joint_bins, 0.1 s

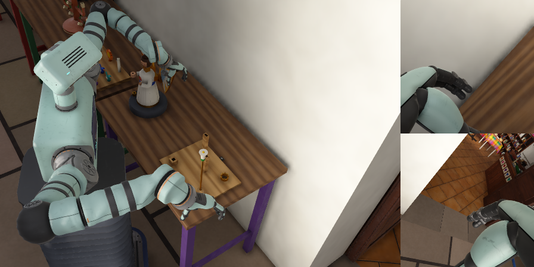R joints 42 128 -27 113 135 -67 36, 374 -423 490, 0 0 -100, 100 0 0, 81, tips 13 -10 103, 18 89 104, 3 90 105. L joints 74 100 -73 134 86 -86 110, 397 357 313, -2 2 -100, -91 -42 1, 60, tips 13 -3 105, 20 -76 106, 6 -75 105. Torso joints 352. Base. Camera 221 -992 1433, 15 67 -73, 99 -15 6

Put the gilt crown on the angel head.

128 128 128 128 128 128 128 255 128 128 128 128 128 128 128 128 128 133 113 119 123 120 129 131 191 128 128 128 128 128 128 128 128 128 128 128 128 128
